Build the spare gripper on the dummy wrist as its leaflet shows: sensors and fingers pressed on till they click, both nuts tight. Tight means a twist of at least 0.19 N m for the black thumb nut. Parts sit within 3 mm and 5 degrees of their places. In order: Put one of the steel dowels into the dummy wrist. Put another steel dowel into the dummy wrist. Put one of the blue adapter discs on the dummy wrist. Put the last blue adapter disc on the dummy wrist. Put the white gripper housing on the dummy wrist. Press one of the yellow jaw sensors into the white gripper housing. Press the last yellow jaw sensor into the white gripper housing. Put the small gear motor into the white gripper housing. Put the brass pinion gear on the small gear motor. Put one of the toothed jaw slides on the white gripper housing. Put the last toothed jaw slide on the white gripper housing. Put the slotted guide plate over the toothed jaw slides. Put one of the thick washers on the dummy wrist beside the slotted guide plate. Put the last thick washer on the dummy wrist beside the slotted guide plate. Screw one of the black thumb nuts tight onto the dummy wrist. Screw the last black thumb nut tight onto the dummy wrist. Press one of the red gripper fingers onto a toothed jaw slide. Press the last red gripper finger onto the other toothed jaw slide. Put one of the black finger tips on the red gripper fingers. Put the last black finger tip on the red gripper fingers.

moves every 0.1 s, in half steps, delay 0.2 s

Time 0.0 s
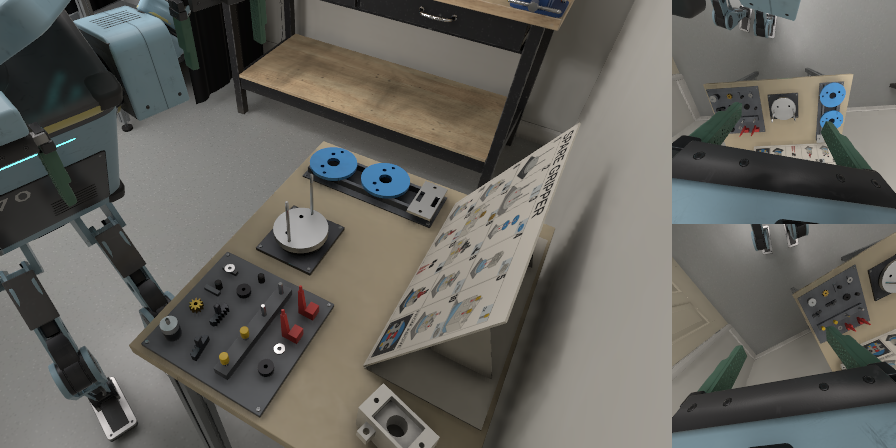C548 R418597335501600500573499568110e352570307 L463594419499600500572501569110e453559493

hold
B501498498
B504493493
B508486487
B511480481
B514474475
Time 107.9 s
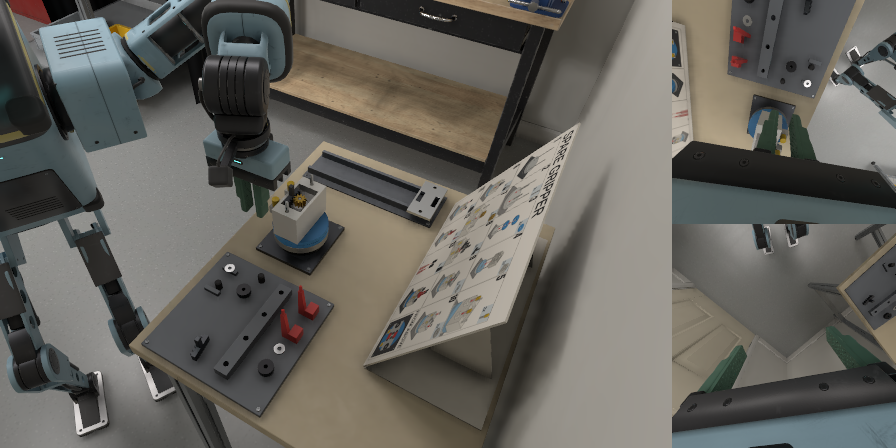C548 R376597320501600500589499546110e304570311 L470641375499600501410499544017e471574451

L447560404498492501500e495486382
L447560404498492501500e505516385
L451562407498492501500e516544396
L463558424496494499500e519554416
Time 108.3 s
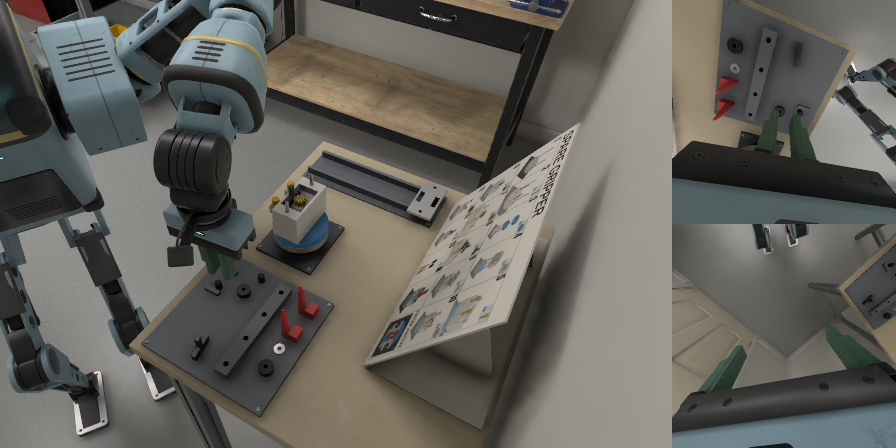C548 R376597320501600500589499546110e304570311 L458654355499600502408499539017e471572425

L473552444496494499500e516552440
L486540471e512540467
L497528490e508526487
Le506512498
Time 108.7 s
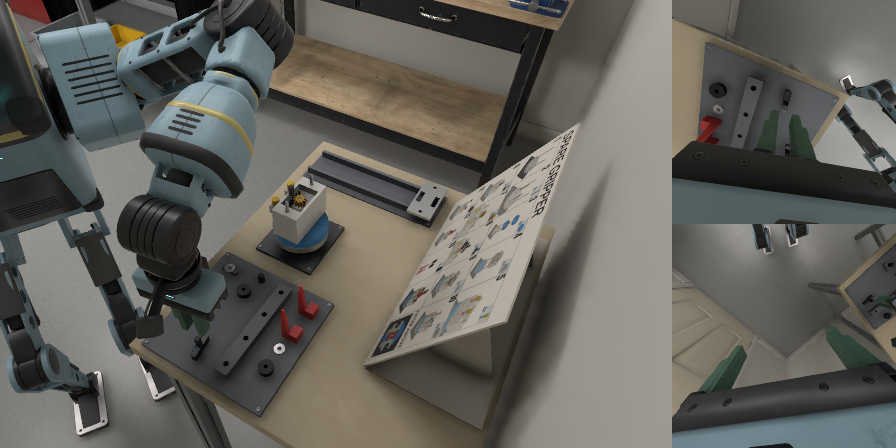C548 R376598320501600500589499546110e304570311 L451665343499600501407499536017e474582411

L503504501500500500500
L500500500
hold
hold
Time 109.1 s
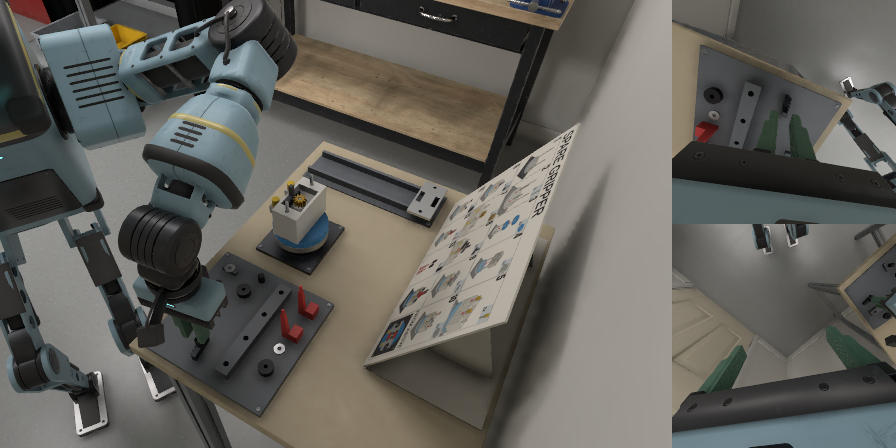C548 R376597320501600500589499546110e304569311 L452667343499600501407499536017e475584411

hold
L500508500500502500500
L500518500
L500524500500502500500
L500526500
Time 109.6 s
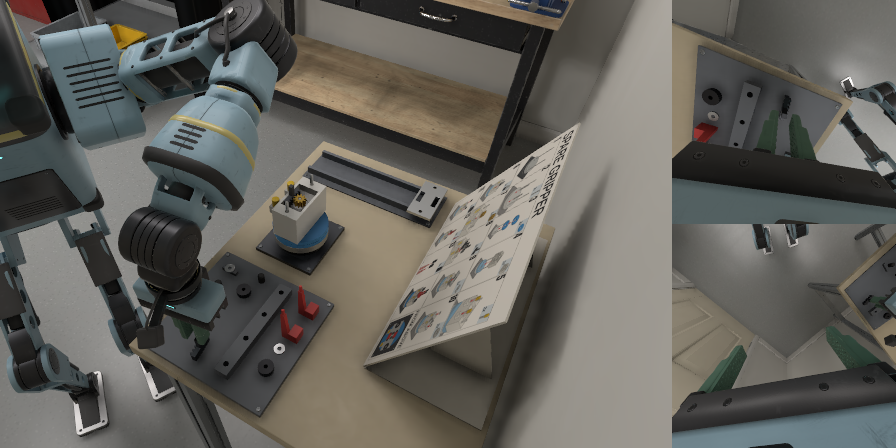C548 R376597320501600500589499546110e304569311 L451669343499600501407499536017e475585410

L500522500
L500514500
L500506500
hold
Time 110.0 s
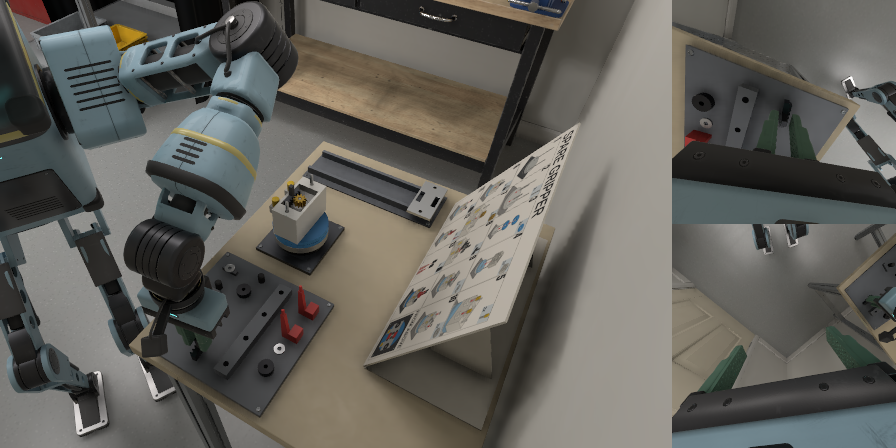C548 R376597320501600500589499546110e304569311 L451673343499600501407499537017e475586409

hold
L500500500500500500483
hold
hold
hold
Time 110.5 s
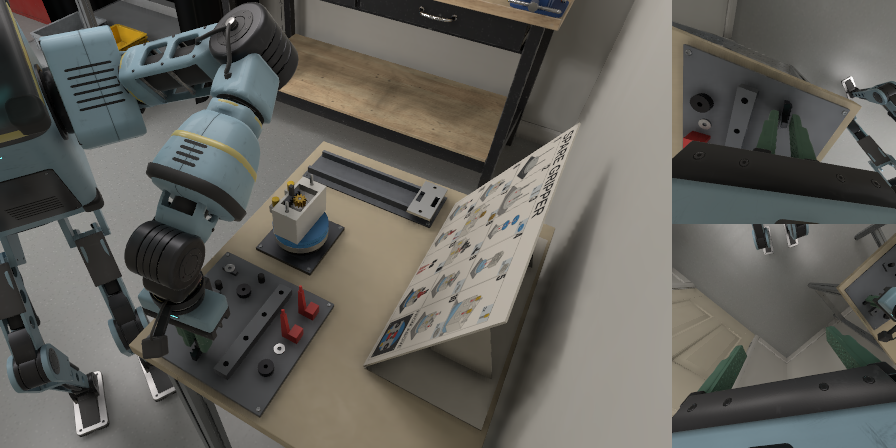C548 R376597320501600500589499546110e304569311 L451674343499600501407499537007e475586409

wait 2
L500482500
L501464504
L511442515500502500500
L523428532
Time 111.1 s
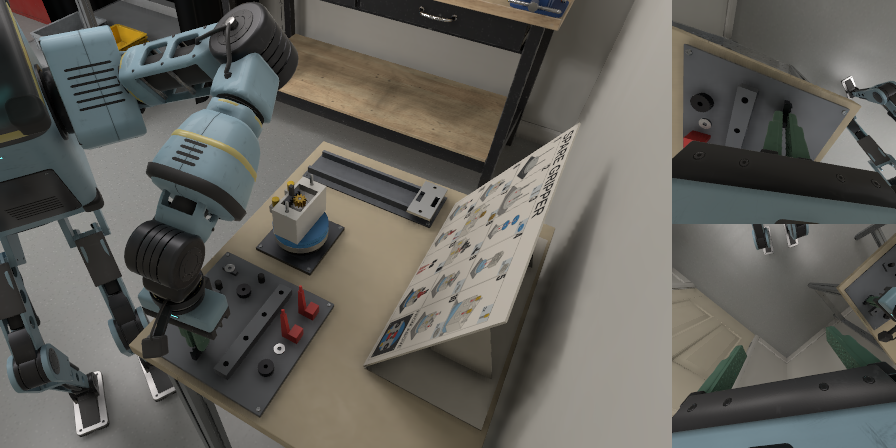C548 R376597320501600500589499546110e304569311 L451671343499600500407499537007e475585410

L539428557500504500500
L552436576500506500500e521510603
L562444587500506500500
L566452592502506499500
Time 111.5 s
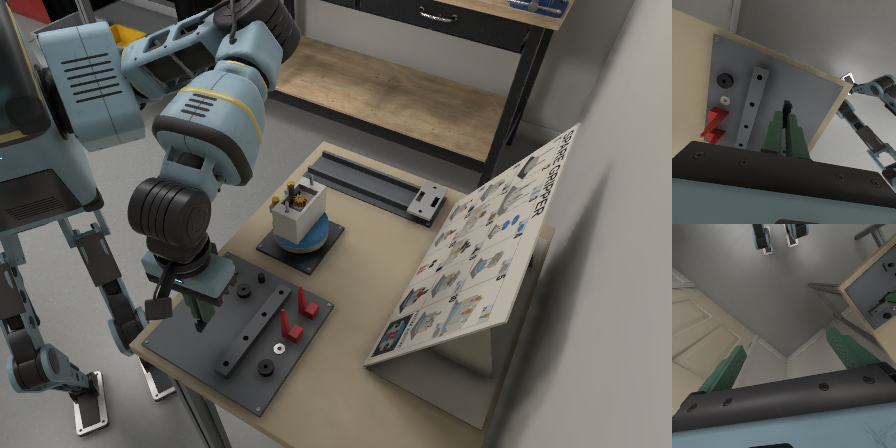C548 R376597320501600500589499546110e304570311 L458657351499600500408500539007e478583427

L566456594502506499500
L566456594502506499500
L566456594502506499500
L566458594502508499500
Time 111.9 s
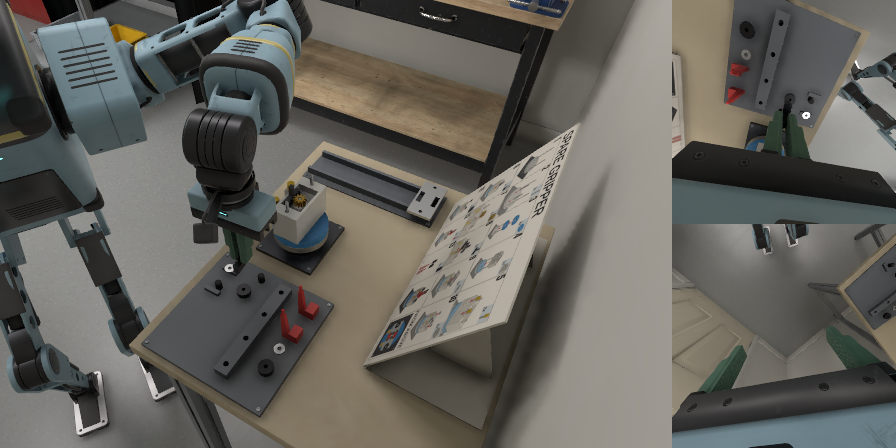C548 R376597320501600500589499546110e304570311 L471646370499600499410499543007e480593451

L568466593504508499500
L566478592504506499500
L551510572502504499500
L534538548
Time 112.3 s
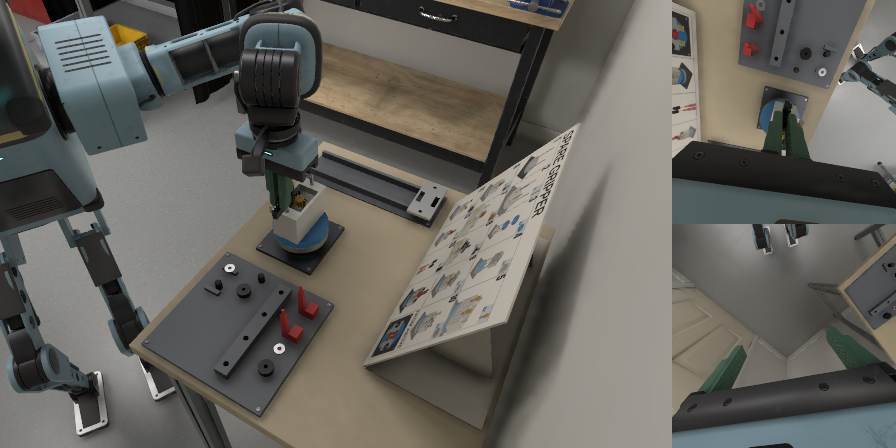C548 R376597320501600500589499546110e304570311 L486638390499600499413500549007e480609465

L518542524
L506530506
L500514500
L500504500
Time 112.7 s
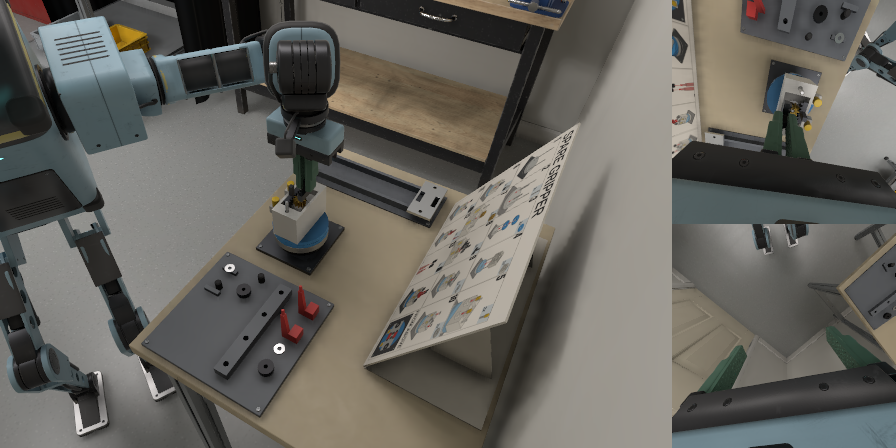C548 R376597320501600500589499546110e304570311 L492644398500600499414500550007e479622468

hold
hold
hold
L500504500500502500500
L498506501501502502500
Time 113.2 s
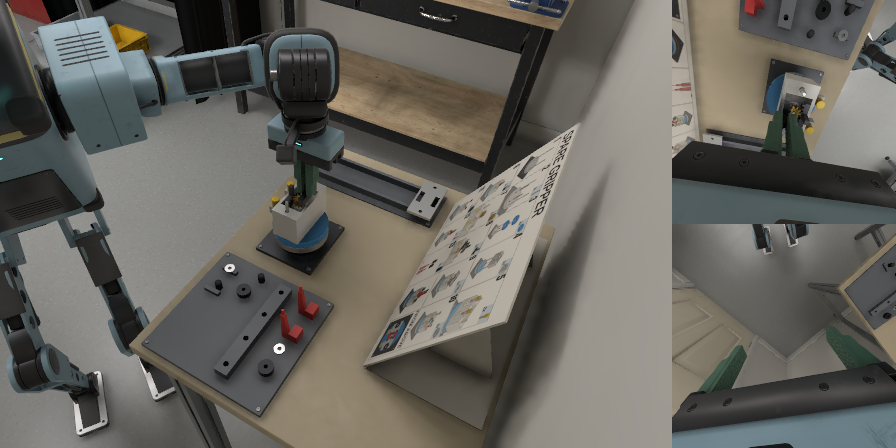C548 R376597320501600500589499546110e304570311 L492645398500600500414500550007e479622468

L498508501
L500508500
L502506499
L504504499
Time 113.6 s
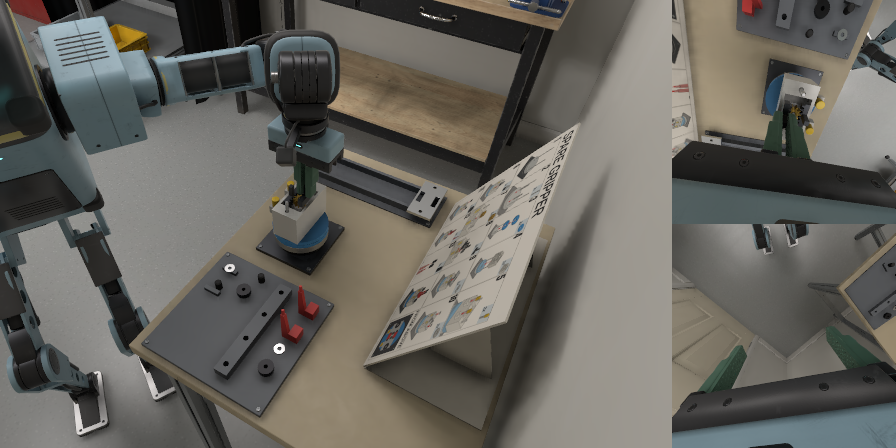C548 R376597320501600500589499546110e304570311 L492646398499600500414499551007e479623468

L502504499
L502506499
L500508500
hold
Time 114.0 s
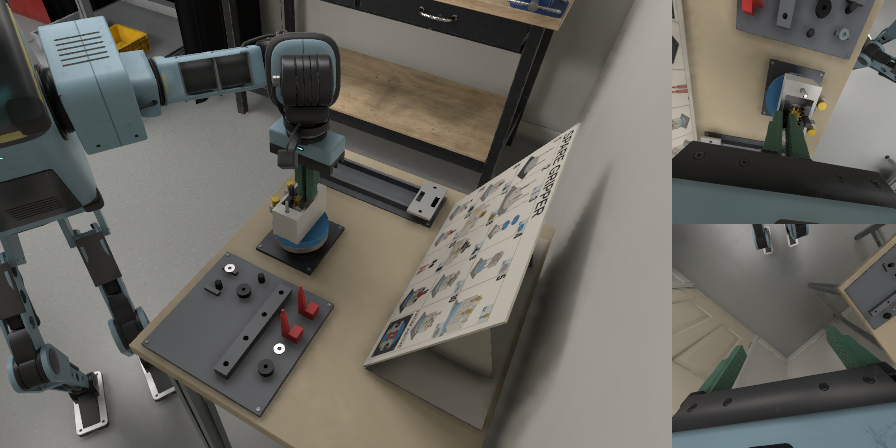C548 R376597320501600500589499546110e304570311 L492647398499600500414499551007e479623468

hold
L500504500
L502500499
L502496499
L500492500
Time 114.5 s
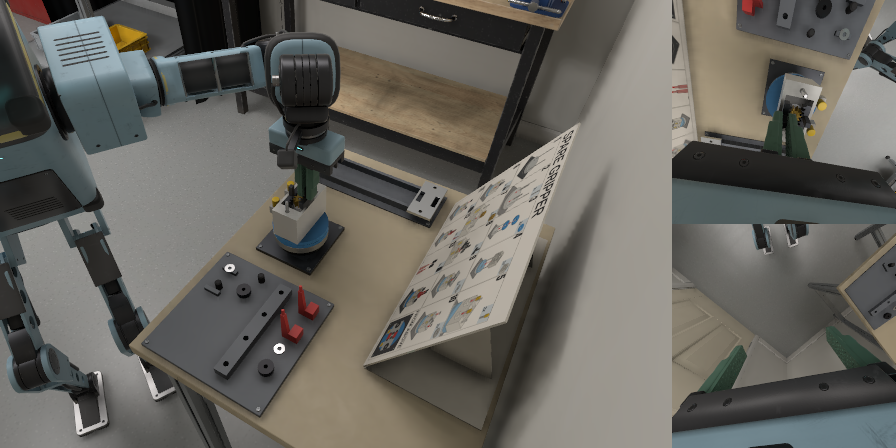C548 R376597320501600500589499546110e304570311 L492647398499600500414499551007e479623468

hold
hold
hold
hold
